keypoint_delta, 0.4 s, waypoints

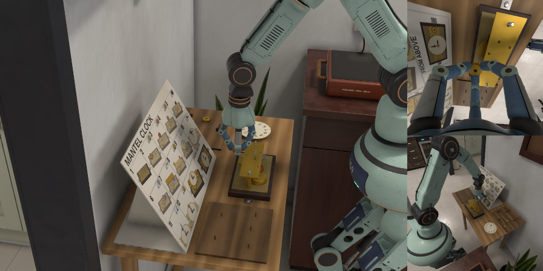R 98 909 1312, -1 100 0, 85 1 -52, 19, tips 0 -17 146, 16 10 146, -15 8 146. Base. Camera 1816, 0 55 83, 100 0 0

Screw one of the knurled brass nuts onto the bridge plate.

R531503433508500479490500516t500512494i484491491m515491491
